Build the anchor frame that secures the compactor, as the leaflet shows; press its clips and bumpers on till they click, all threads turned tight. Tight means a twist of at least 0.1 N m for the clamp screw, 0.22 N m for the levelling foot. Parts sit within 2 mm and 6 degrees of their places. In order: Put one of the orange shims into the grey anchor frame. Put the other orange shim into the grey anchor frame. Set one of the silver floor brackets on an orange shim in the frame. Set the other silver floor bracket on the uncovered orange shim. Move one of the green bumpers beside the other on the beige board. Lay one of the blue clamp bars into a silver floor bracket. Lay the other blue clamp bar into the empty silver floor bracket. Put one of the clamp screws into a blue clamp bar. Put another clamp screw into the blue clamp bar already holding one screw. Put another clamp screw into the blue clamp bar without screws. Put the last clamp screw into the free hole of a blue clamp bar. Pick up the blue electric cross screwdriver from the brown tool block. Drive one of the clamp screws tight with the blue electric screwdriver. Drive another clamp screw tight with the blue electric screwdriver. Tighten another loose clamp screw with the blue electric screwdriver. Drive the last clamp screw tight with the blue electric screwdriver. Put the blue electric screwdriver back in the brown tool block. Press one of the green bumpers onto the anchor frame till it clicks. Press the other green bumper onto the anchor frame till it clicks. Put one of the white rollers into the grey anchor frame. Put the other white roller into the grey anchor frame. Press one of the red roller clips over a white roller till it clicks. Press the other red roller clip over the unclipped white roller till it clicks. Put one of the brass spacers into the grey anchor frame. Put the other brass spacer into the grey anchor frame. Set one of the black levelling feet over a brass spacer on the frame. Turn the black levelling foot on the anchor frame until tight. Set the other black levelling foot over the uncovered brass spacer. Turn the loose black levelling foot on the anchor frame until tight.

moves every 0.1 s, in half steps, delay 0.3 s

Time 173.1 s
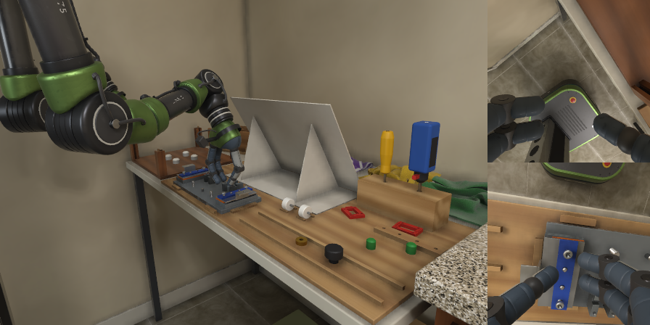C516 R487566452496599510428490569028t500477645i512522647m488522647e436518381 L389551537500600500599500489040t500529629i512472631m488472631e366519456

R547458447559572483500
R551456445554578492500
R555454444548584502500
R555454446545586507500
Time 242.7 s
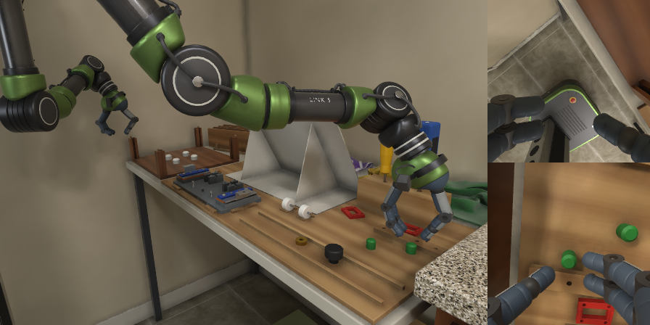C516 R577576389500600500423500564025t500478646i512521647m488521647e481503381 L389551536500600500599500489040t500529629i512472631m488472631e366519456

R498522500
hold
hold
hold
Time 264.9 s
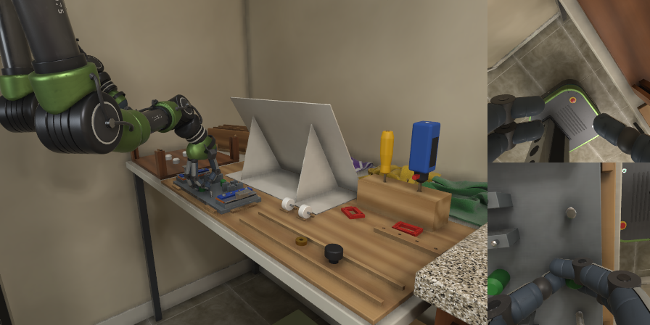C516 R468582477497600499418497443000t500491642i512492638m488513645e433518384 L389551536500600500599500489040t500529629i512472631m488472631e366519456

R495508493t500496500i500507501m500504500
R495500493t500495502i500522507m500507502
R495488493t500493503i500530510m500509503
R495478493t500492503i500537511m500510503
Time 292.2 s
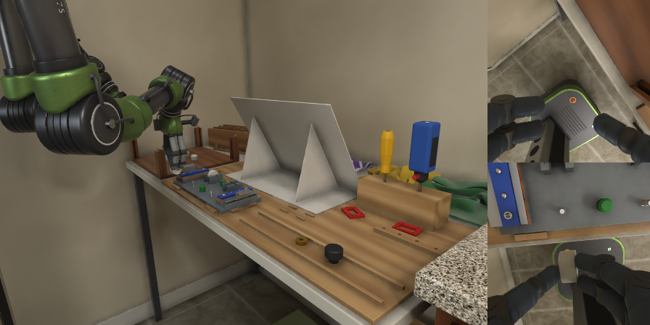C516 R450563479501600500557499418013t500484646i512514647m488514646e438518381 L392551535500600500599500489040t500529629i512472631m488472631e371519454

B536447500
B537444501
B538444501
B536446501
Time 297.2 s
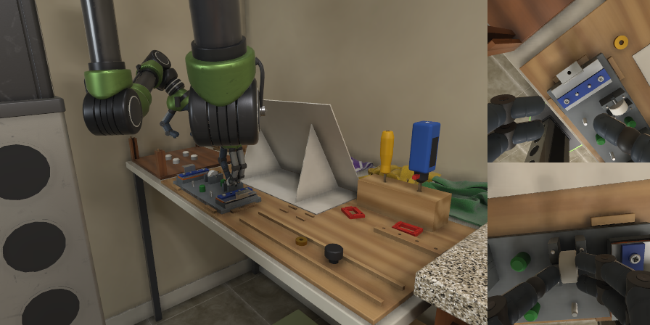C516 R489574475500600501557501418013t500484645i512514647m488514646e494515373 L451551512500600500599500489040t500529629i512472631m488472631e429519431

R501500496t500501500i500499500m500500501
Rt500499500i500502500m500502500
Rt500497500i500503500m500503500
Rt500496500i500504500m500505500
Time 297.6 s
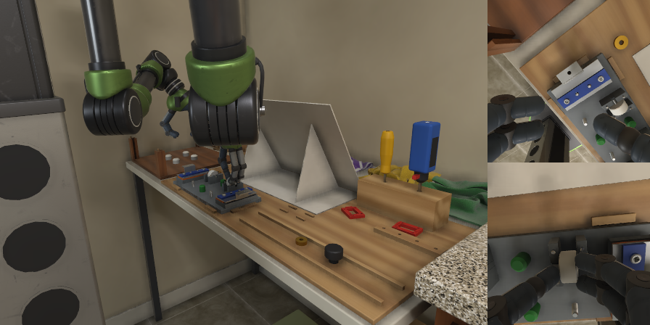C516 R489574475500600501557501418013t500483645i512514647m488514645e494515374 L451551512500600500599500489040t500529629i512472631m488472631e429519431

hold
Rt500499500m500506501
Ri500501500
R500494498m500506502
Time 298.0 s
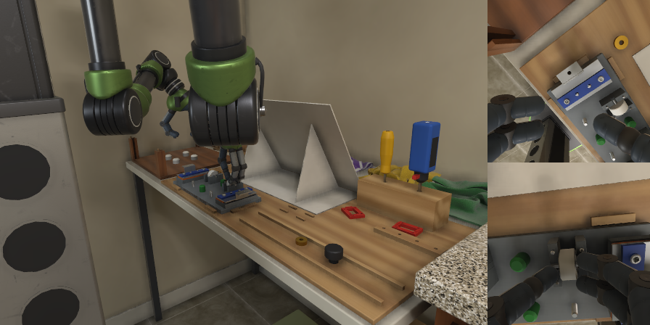C516 R489574475500600501557501418019t500480646i512517647m488514645e494515373 L451551512500600500599500489040t500529629i512472631m488472631e429519431

R500486498m500506502
R498474498i500501500m500504502
R498464498i500502500m500500501
R498466498m500499500
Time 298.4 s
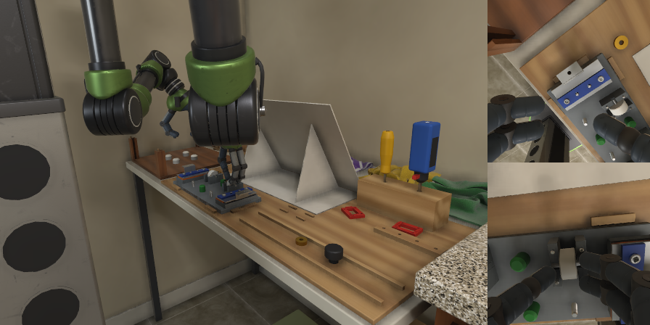C516 R489574475500600501557501418022t500479646i512518647m488519646e494515373 L451551512500600500599500489040t500529629i512472631m488472631e429519431

Ri500501500
R500488498
hold
hold
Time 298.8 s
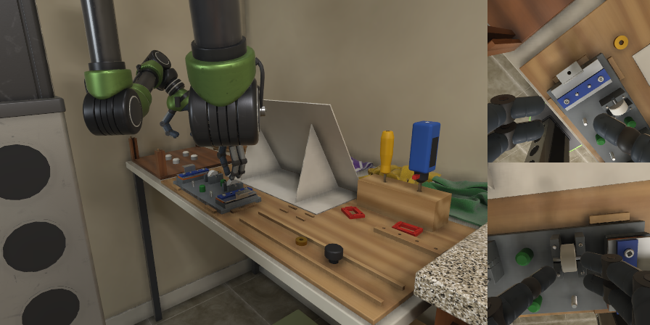C516 R489569475500600501557501418024t500479646i512520647m488520647e494515373 L451551512500600500599500489040t500529629i512472631m488472631e429519431

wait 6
Rt500497501i500503501m500503501
Rt500484504i500515504m500515504
Rt500465504i500534504m500533504
Rt500458500i500545499m500541500
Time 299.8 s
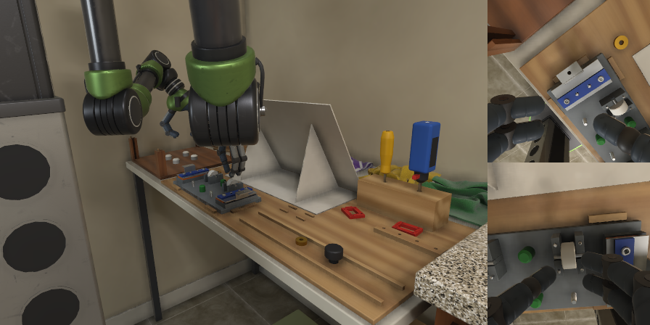C516 R489569475500600501557501418025t500479646i512521647m488521647e494515373 L451551512500600500599500489040t500529629i512472631m488472631e429519431

Rt500462496i500539496m500539496
hold
Rt500489497i500510497
hold
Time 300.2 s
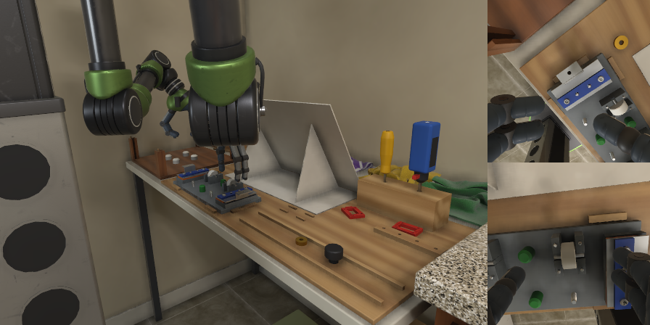C516 R489569475500600501557501418110t500436649i512564650m488562650e494515373 L451551512500600500599500489040t500529629i512472631m488472631e429519431

hold
R515486480500484500500t500508500i500492500m500492500
R535476461500468500500t500512500i500488500m500488500
R563474433500444498500t500511499i500489499m500489499
R587482410505426497500t500510499i500490499m500490499
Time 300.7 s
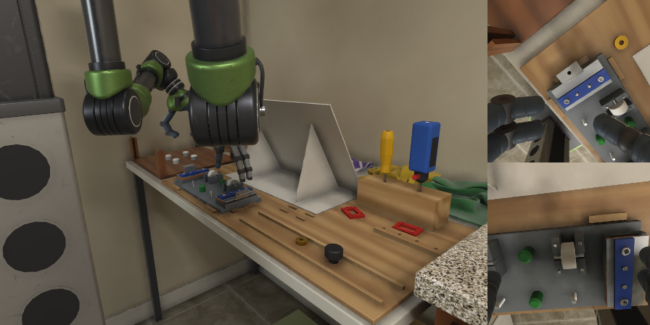C516 R489569475500600501557501418126t500426646i512573647m488573647e494515373 L451551512500600500599500489040t500529629i512472631m488472631e429519431

R597492398511414492500t500511500i500489500m500489500
R597496396521410485500t500512500i500488500m500488500
R589498401530414476500t500512500i500488500m500488500
R580500405536420467500t500511496i500488495m500488495
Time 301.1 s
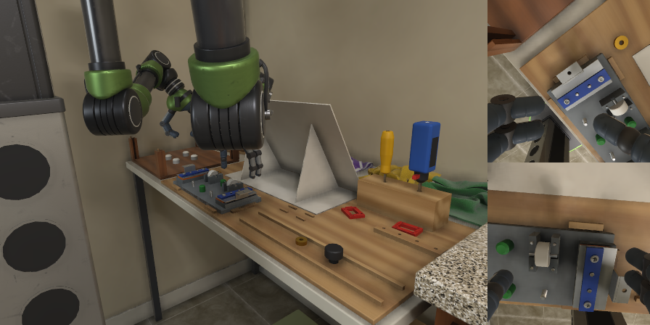C516 R499565465501600502578501438100t500440645i512558646m488558646e497517367 L451551512500600500599500489040t500529629i512472631m488472631e429519431

R575500411537424459500t500512491i500488490m500488490
R575500413534424453500t500514485i500487485m500487485
R577500413525424447500t500505497i500499500m500499500
R578500413513422443500t500504499i500498500m500498500
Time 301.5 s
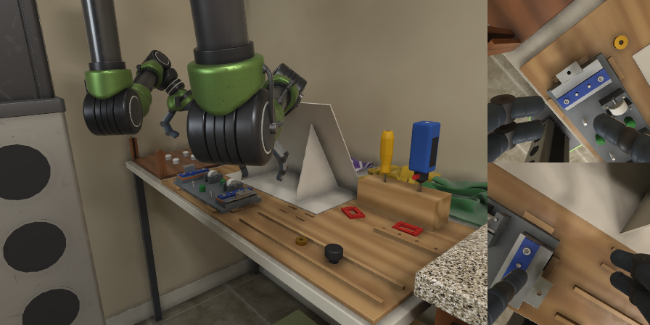C516 R514565450508598520598496479069t500456644i512542644m488542644e495519353 L451551512500600500599500489040t500529629i512472631m488472631e429519431

R580500413501422443500t500502496i500499497m500499497
R581500412489422444500t500502497i500497496m500497496
R583500410480422446500t500503498i500497498m500497498
R585500410472424447500t500501496i500499496m500499496
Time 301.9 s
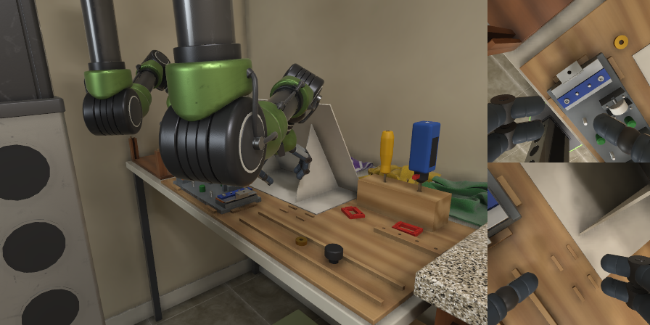C516 R526565437522589540594469517053t500465636i512535638m488535638e490519341 L451551512500600500599500489040t500529629i512472631m488472631e429519432

R585500410468424448500t500500499i500500499m500501500
R587498410463424450500t500502499i500499500m500499500
R587500408461424451500t500499500i500501500m500501500
R589500409457424455500t500502498i500498498m500498498
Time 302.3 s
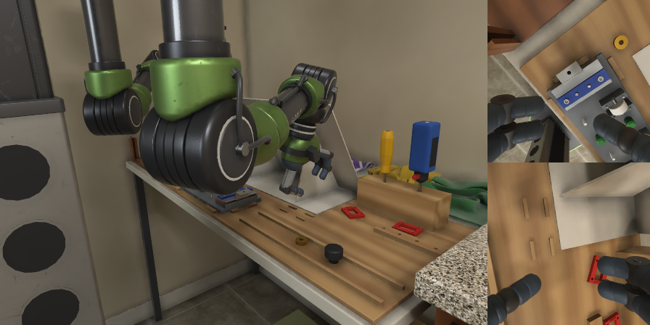C516 R540565424530585543566449556046t500468631i512532632m488531633e487519338 L451551512500600500599500489040t500529629i512472631m488472631e429519432

R595498414454424458500t500504498i500497498m500497498
R599498425449424464500i500496499m500496499
R609498452445424475500t500498500i500501499m500501499
R616498486441426487500t500496500m500502499
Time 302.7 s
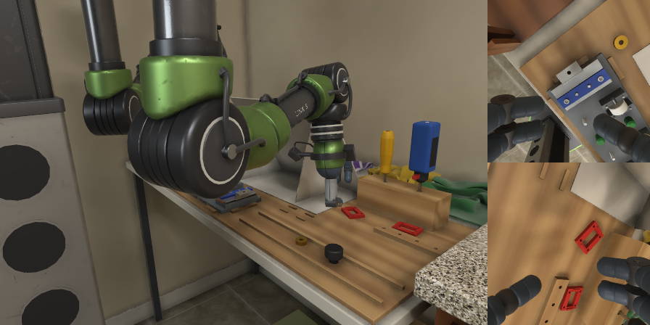C516 R554565410534585539523452585045t500469630i512531632m488531632e485519336 L451551512500600500599500489040t500529629i512472631m488472631e429519432

R618504523441426501500
R610516546439428513500
R587540550441432525500
R562562542445438530500
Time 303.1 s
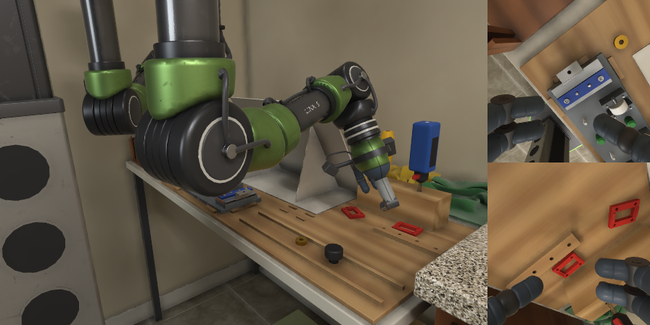C516 R570565403531591528480477595045t500468630i512531631m488531631e492519345 L451551512500600500599500489040t500529629i512472631m488472631e429519432

R535572524459450526500
R517568511475464516500
R504546501489478506500
hold
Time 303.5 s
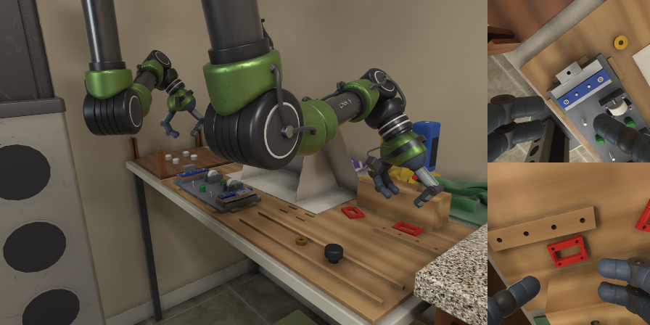C516 R583573410512599505448502585047t500467630i512532631m488532631e508517361 L451551512500600500599500489040t500529629i512472631m488472631e429519431

R500508500
hold
hold
hold
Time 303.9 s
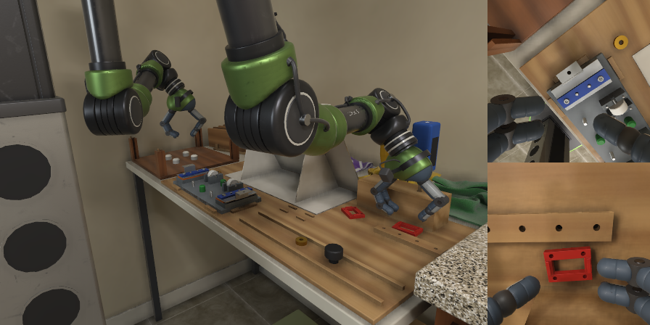C516 R584580410507600499437505578047t500467630i512532631m488532631e510516363 L451551512500600500599500489040t500529629i512472631m488472631e429519431

R502514498
R502528498500498500500
R502536498
R502532498
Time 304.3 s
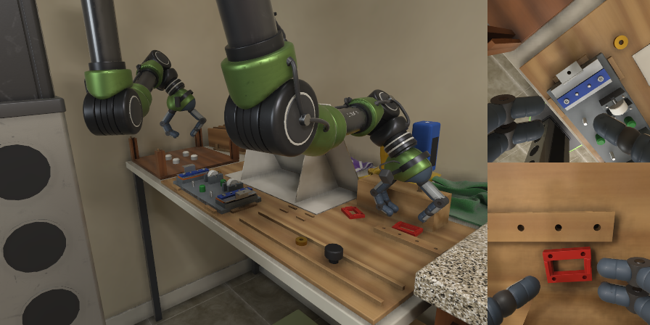C516 R585580410507600499437505578047t500467630i512532631m488532631e510516363 L451551512500600500599500489040t500529629i512472631m488472631e429519431

hold
R500510498
hold
hold
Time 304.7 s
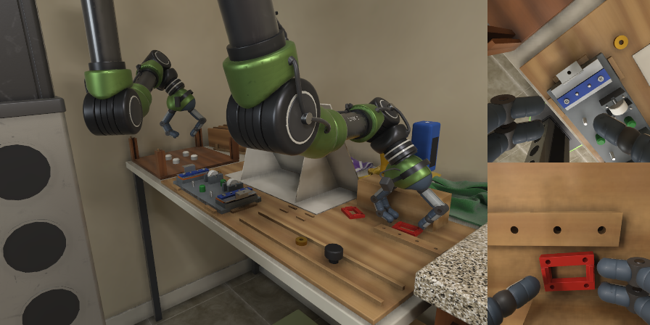C516 R585585410507600499436505577047t500467630i512532631m488532631e511515364 L451551512500600500599500489040t500529629i512472631m488472631e429519431

hold
Rt500504500i500496500m500496500
Rt500505500i500495500m500495500
Rt500505500i500495500m500495500
Rt500505500i500495500m500495500
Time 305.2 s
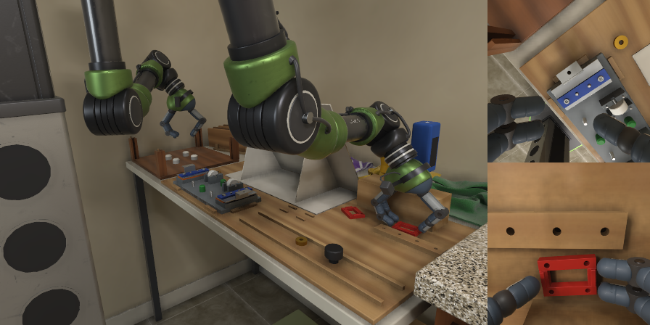C516 R585586410507600499436505577047t500467630i512531631m488531631e511515364 L451551512500600500599500489040t500529629i512472631m488472631e429519431

Rt500505500i500501500m500498500
Rt500505500i500501500m500501500
Rt500504498i500497499m500497499
Rt500507496i500493498m500492497
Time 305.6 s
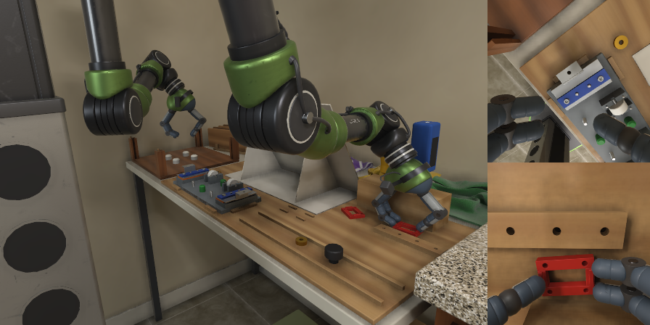C516 R585586410507600499436505577037t500473630i512527631m488527631e511515364 L451551512500600500599500489040t500529629i512472631m488472631e429519431

Rt500509495i500490497m500489496
Rt500510495m500490496
hold
hold
R498472498500496500500 L478496511500494500500
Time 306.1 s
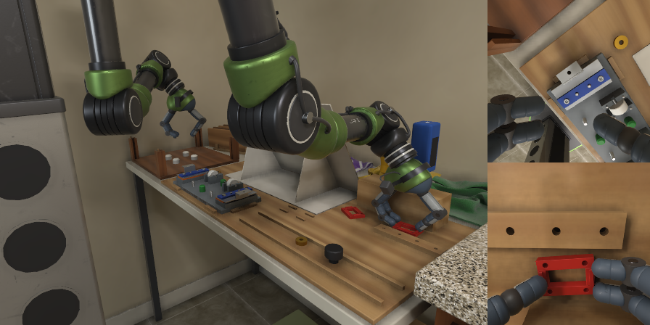C516 R585586411507600499436505577037t500473629i512527631m488527631e511515364 L451551512500600500599500489040t500529629i512472631m488472631e429519431

R495444495500492500500 L454492525500486500500
R477410482500482500500 L422486546500474500500
R449396466500474500500 L397482563500466500500
R409416449500466500500 L384484571500460500500
R379446448500462500500 L382488570502460500500
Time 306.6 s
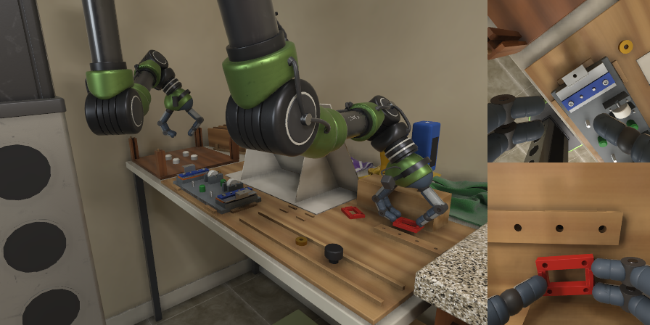C516 R585580410507600499434505575037t500473629i512527631m488527631e509516362 L446550515500600500600500495040t500529629i512472631m488472631e429519434

R361476482500458500500 L404502556502466500500
R360490530500456500500 L433514538502474502500
R367498576500456500500 L465516519
R376500604500454502500
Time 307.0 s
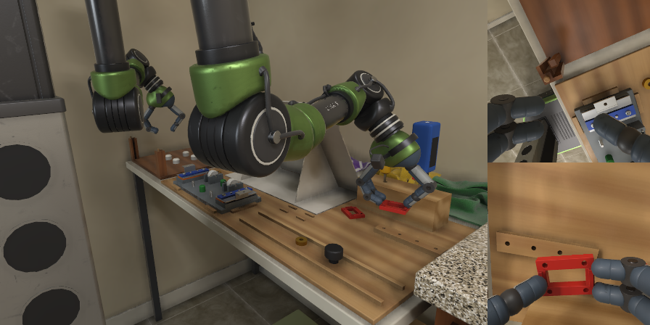C516 R569569403507600500421506561037t500473629i512527631m488527631e495519348 L428548526501600500599499516040t500529629i512472631m488472631e427519443

R380502617500454502500 L496504501
R383500623502452502500
R381500623502452502500
R381498625502452502500
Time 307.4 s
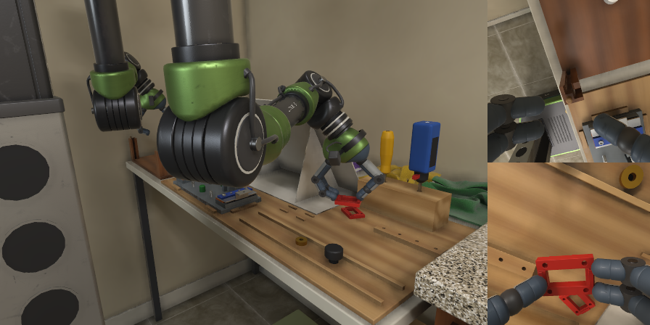C516 R549569417507600501408506539037t500473629i512527631m488527631e492519345 L424550529500600500598500522040t500529629i512472631m488472631e427519445

R381498625502450502500
R381500625502450502500
R383500625502450502500
R381500625502452500500
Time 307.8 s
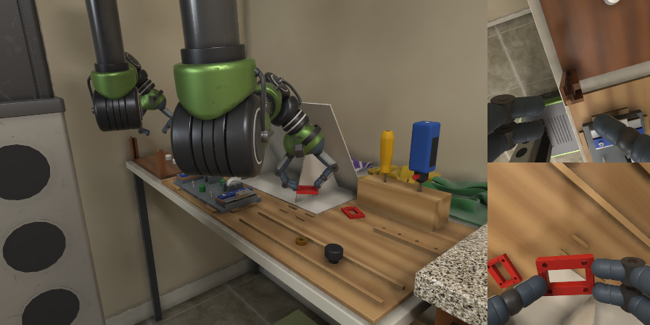C516 R530569436506600503401506514037t500473629i512527631m488527631e493519352 L424551529499600500598501522040t500529629i512472631m488472631e427519445

R381498625502452500500
R381498623502454500500
R383496623502454502500
R383496623502456502500
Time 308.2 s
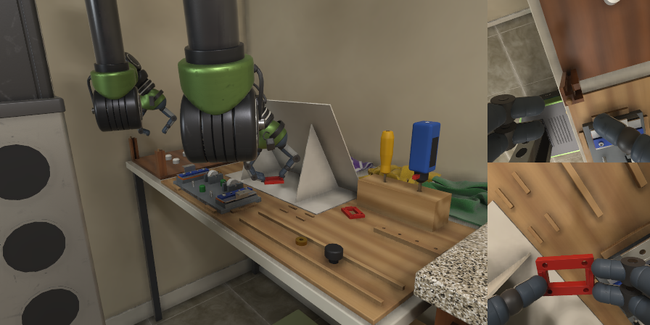C516 R512569456505600505401506488037t500473629i512527631m488527631e492517365 L424551529499600500598501522040t500529629i512472631m488472631e427519445

R383496623502456502500
R383498623502458500500
R384500619502462500500
R391504612502466500500
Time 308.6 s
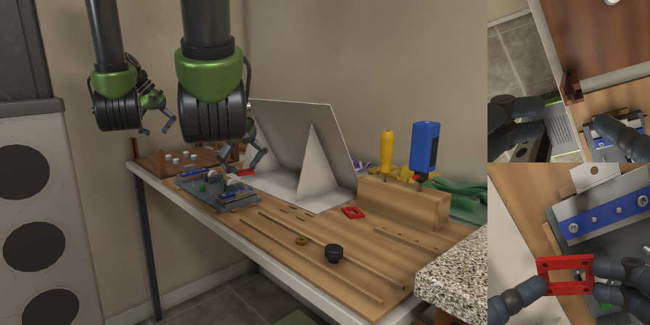C516 R493569476504600506407505464037t500473629i512527631m488527631e487512381 L424551529499600500598501522040t500529629i512472631m488472631e427519445

R416516584502474502500
R445526554502482502500
R474526524
L501498496
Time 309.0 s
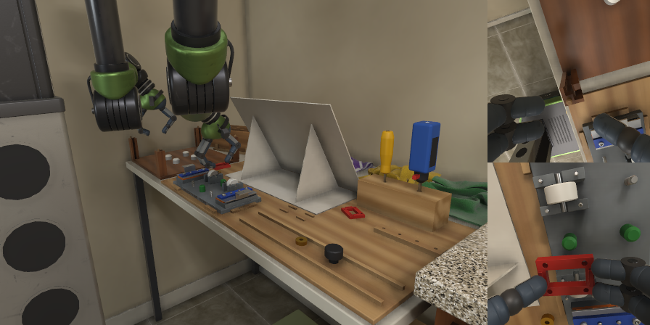C516 R476570494503600506416506447037t500473629i512527631m488527631e479502398 L423551529499600500598501522040t500529629i512472631m488472631e427519445

R498504500502498500500
hold
hold
hold
